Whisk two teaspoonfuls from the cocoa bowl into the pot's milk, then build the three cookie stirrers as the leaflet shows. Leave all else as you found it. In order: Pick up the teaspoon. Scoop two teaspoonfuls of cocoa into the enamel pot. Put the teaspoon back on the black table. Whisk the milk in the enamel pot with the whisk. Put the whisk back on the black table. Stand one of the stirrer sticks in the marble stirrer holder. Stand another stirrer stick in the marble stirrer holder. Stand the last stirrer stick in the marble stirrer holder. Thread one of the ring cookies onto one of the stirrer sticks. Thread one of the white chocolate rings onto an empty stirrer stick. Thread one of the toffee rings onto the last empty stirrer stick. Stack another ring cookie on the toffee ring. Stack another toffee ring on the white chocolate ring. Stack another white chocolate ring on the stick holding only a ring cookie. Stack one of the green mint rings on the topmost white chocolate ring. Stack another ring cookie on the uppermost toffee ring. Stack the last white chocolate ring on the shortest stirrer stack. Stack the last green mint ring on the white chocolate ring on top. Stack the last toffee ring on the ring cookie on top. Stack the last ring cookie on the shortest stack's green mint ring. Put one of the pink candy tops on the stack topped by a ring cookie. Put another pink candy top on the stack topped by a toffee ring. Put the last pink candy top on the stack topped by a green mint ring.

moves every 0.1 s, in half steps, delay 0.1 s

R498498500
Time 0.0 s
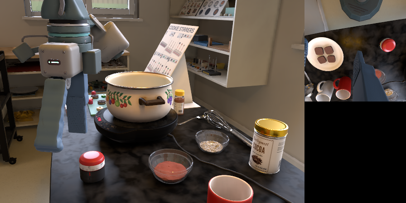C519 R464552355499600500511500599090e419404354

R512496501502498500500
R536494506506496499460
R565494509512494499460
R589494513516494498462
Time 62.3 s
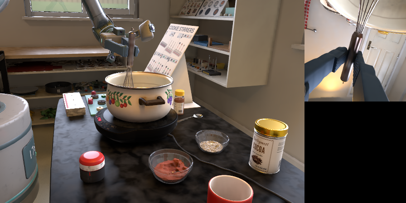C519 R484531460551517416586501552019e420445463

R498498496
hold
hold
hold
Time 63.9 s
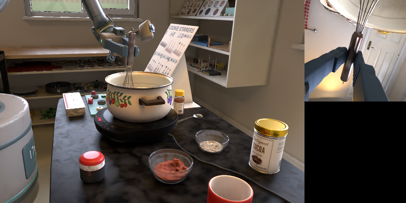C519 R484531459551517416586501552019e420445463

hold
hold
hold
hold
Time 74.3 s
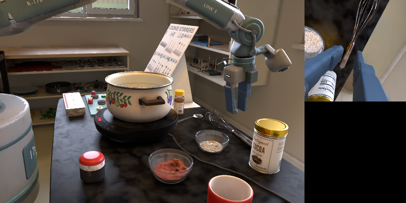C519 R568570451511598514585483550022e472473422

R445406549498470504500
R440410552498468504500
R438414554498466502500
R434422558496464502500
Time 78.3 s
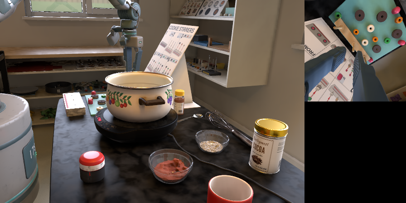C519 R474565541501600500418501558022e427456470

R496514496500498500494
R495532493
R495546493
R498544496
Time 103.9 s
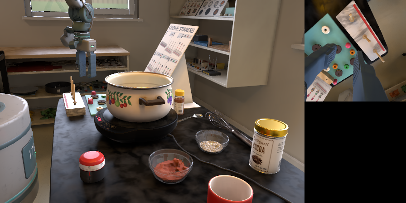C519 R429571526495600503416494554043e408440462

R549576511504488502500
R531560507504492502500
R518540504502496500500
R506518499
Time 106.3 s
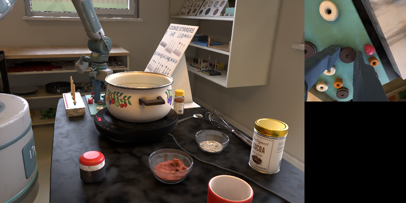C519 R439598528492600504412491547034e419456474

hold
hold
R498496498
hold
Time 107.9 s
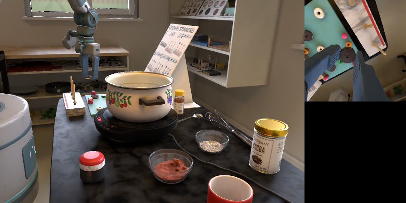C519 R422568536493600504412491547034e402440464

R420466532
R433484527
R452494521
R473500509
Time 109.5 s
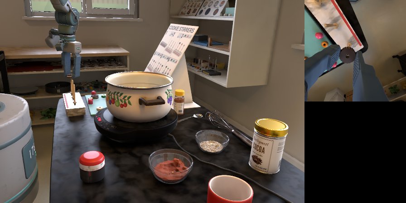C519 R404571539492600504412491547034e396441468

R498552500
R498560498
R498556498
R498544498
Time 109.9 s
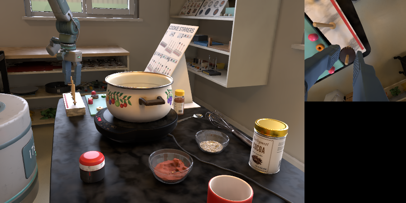C519 R404583539492600504412491547034e397448475

R498528498
R498514498
hold
hold
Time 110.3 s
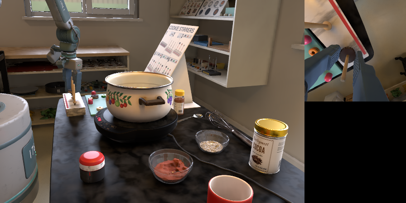C519 R404589539492600504412491547034e397450477

R500498498
hold
hold
hold
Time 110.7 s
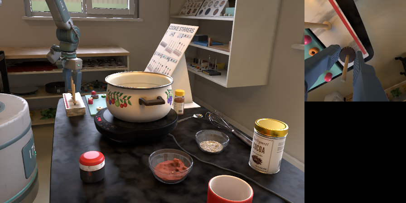C519 R404589539492600504412491547034e397450477

R498498498500500500510
R498498498500500500508
hold
hold
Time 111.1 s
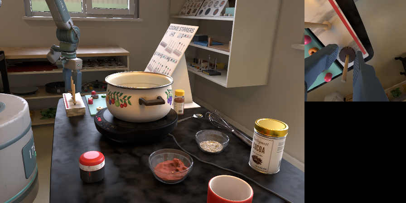C519 R404589539492600504412491547044e397450477

R498488498
R498470498
R496446500
R496418500
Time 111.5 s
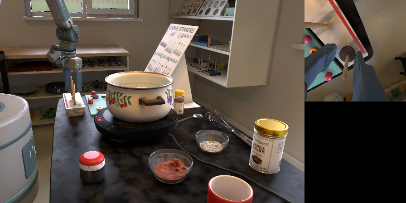C519 R404585539492600504412491547042e397447474

R505400492500500500493
R522398478
R544418460500502500500
R566450442500504502500
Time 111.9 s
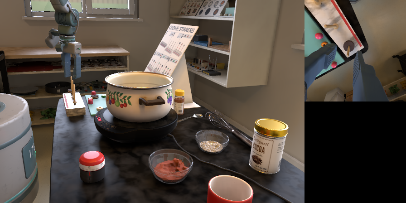C519 R405569537492600505412491547038e396439466

R582484430500506502500
R588512427500506502500
R586534428500506502500
R579556434
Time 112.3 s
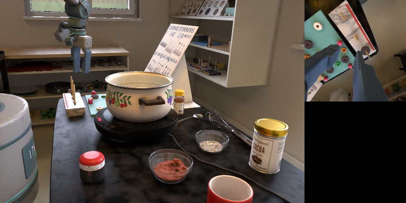C519 R423565523490599506415489551035e405434455

R570570441500504500500
R560578448500504500500
R549574455500504500500
R536558465
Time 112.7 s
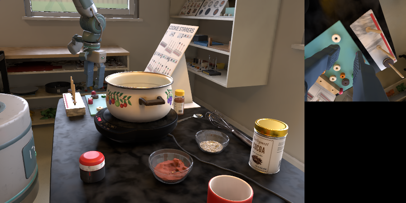C519 R437580512489599506416487553035e416440458

R522536478500502498500
R509514489
hold
hold
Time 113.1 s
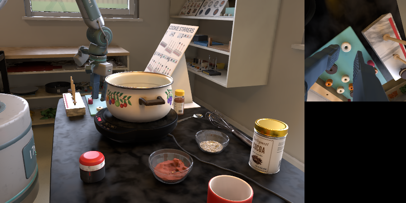C519 R441587508489599506417487554035e420443460

R501516494
R503534490
R503542490
R501538494
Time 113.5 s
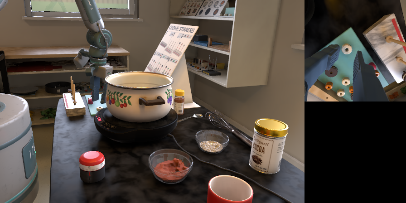C519 R441590507489599506417488554035e421444461

R498532498502502498500
R498524498
R498512498
R500502498500500500487
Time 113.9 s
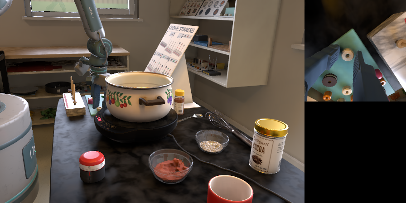C519 R441598507490599507417488555035e423449465

R502498498
R502498496
hold
R500498496
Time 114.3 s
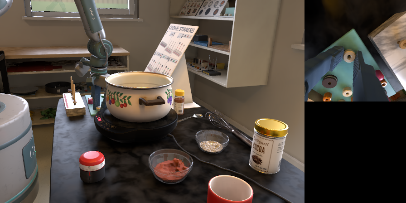C519 R442598506490599507417488555026e424449465

hold
hold
hold
hold
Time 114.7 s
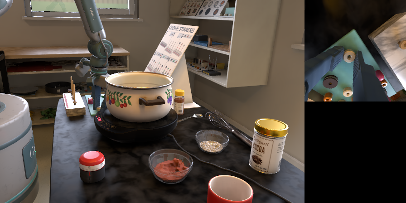C519 R442598506490599507417488555026e424449465

R498482498
R498464498
R494440499
R488422499
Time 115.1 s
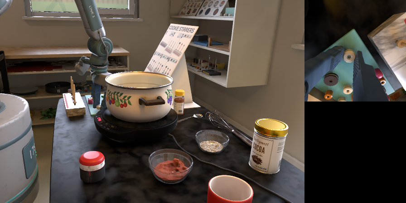C519 R442594506490599507417488555026e422445462

R476406502
R466400503
R453402503
R441410504
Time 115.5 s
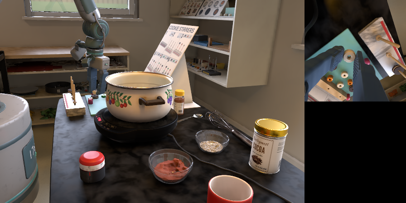C519 R437575507490599507417488555026e412434451

R427430505
R421452506
R433478505
R451494505
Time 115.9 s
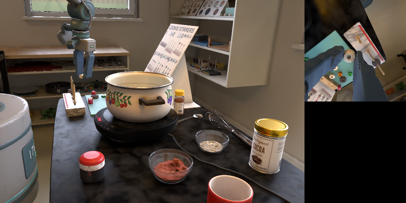C519 R424563508491599507417489555026e403428446

R474502501
hold
hold
hold
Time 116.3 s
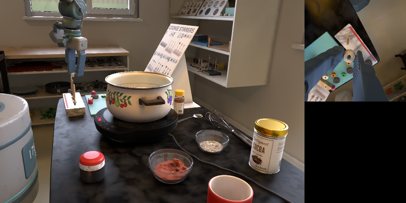C519 R418563509490599507417488555026e400428446

R499510488
R498524478
R496528476
R498524482
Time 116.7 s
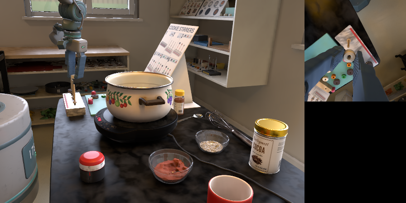C519 R418566507490599507417488555026e401428447

R497518490
R498518496
R498522498
R498528498
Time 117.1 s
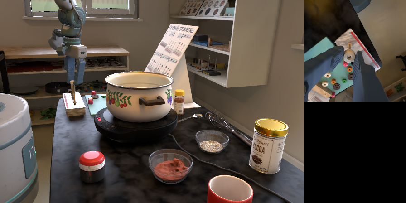C519 R418570505490599507417488555026e402429449

R498540500
R498552500
R498558500
R498554498
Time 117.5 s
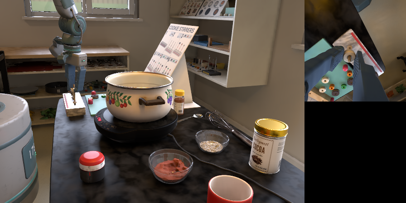C519 R417580506490599506417488555026e405435457

R498542498
R498530498
R500514498
hold
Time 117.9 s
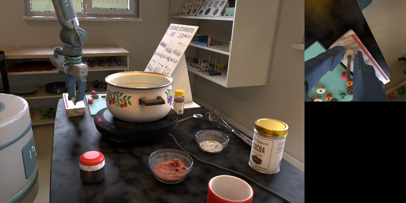C519 R417588506490599506417488555026e407439461

hold
R498498498
hold
hold
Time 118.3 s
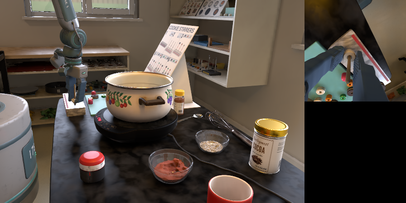C519 R417589506490599507417488555026e407439462

R500498498
R498498498
hold
hold
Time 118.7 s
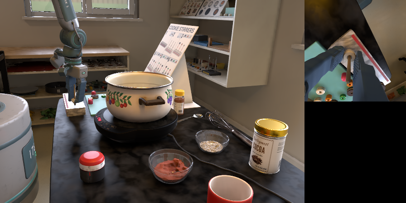C519 R417589506490599507417488555026e407439462

hold
R500498498500500500510
R500498498500500500508
hold
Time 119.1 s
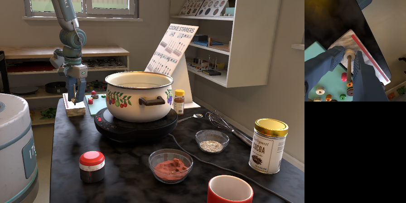C519 R417589506490599507417488555026e407439462

hold
hold
R498484498
R496466500
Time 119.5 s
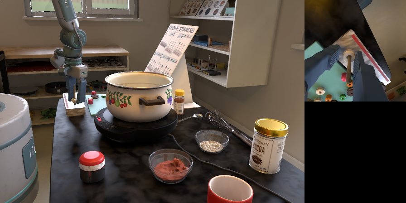C519 R417589506490599506417488555034e407439461

R496436500
R496410498500498500495
R503396510
R509400529498494498500
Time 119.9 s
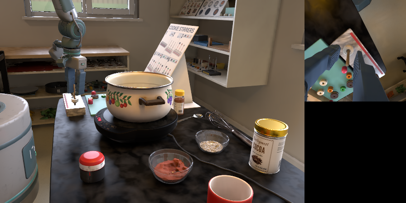C519 R417578506490599507417488554034e404433454

R520430558496488496500
R529468587495482493500
R532516598495482493500
R529552591497482494500
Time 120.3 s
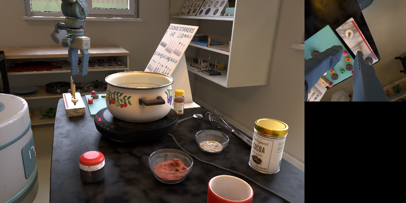C519 R422563520493600503412492547029e403434456

R521578568499486494500
R515592550500490496500
R511584533502494496500
R506566519502496498500
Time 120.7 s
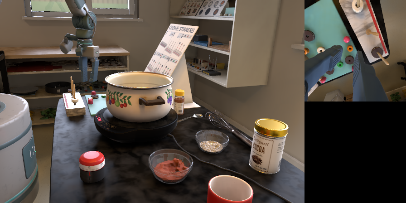C519 R426580533496600500408496539029e407448471

R501538508
hold
hold
hold
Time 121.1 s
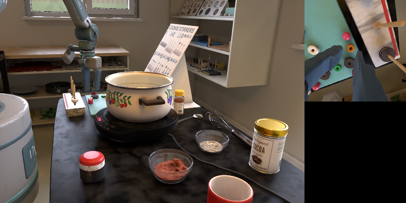C519 R427587535496600501407496537029e408451474

R498502498
R498514498
R498528500
R498530500
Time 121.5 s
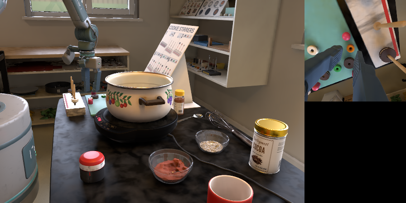C519 R427589535496600501407496537029e408453476

R500526500
R498522498
R498522498
R498520498
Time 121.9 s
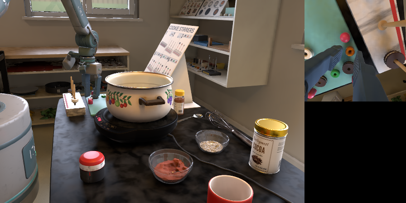C519 R427594535496600501407496538029e409455478

R500518498
R500510498
R500502498500500498487
R500498496
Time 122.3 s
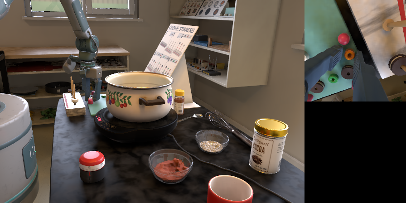C519 R427598535496600501407496538029e409458479

R502498496
R502498496
hold
hold
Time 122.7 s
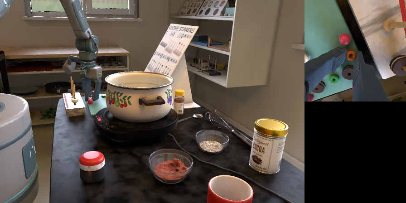C519 R427598535497600501407497537021e410458479

R498498498500500500495
hold
hold
R498480498
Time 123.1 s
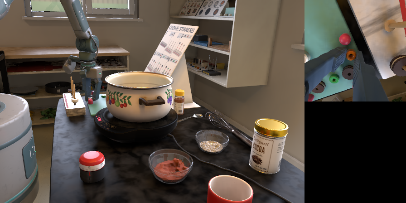C519 R427598535497600501407497537021e410458479

R498460498
R492430495
R485410490
R475392485
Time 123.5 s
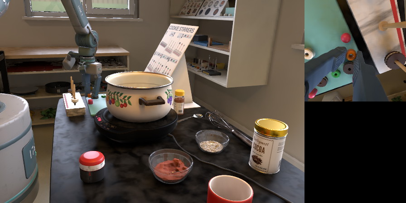C519 R427592535497600501407497538021e408453476

R466390474
R455398467
R448414461
R450444463
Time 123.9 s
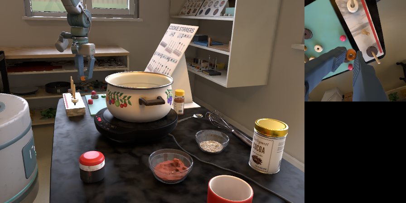C519 R419568530497600502407497538021e399436461

R461474470
R478494482
R491498493
hold
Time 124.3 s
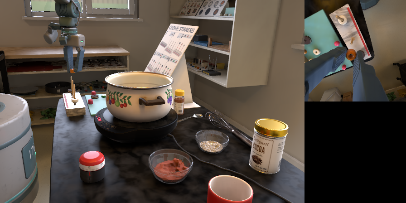C519 R412563525497600501407497538021e397433457

hold
R499510488
R500524480
R500528478
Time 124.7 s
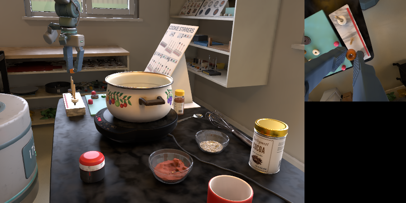C519 R412565524497600501407497537021e397434457

R499522486
R499518492
R498518496
R498522498
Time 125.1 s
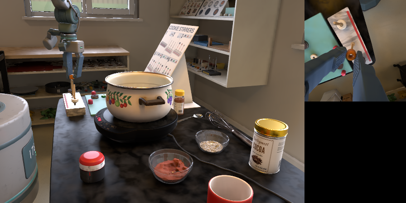C519 R412570522497600501407497537021e398435459

R498528498
R498542498
R498552500502500500500
R498558500
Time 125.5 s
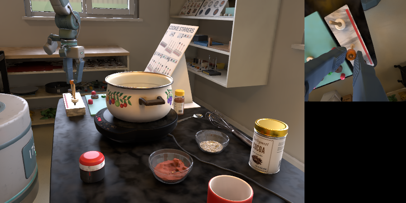C519 R412577522497600501407497537021e399439464

R498554498
R498542498
R498526498
R498512498
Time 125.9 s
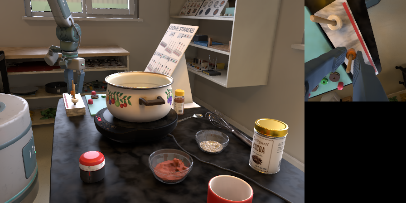C519 R412588522497600501407496537021e400444470

hold
hold
hold
R500498498500500500510
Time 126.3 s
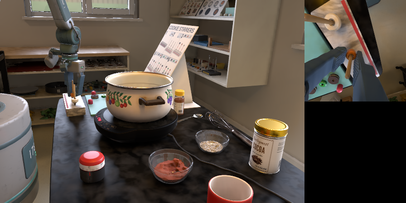C519 R412589522497600502407496537021e400444470

R500498498500500500507
hold
hold
R498494498
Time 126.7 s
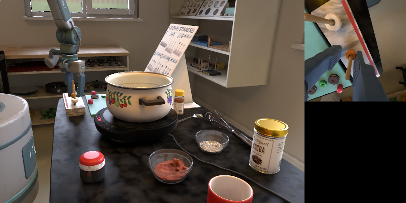C519 R412589522497600502407496537028e400445470

R496478498
R494458499
R496428500
R500408498500500500515
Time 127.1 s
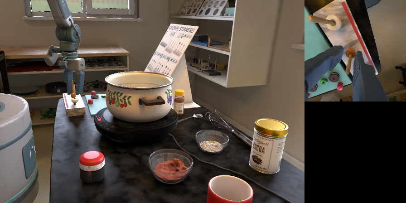C519 R411584522497600502407496538028e399440466

R516400498500502500500
R534410497500506502500
R567446497500510502500
R593486495500514504500
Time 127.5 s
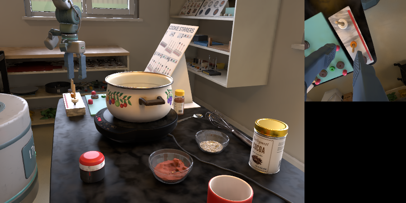C519 R416565522496600502408496540043e400433456

R605522495500516504500
R603540496502516502500
R597554496502516500500
R593560495502514500500
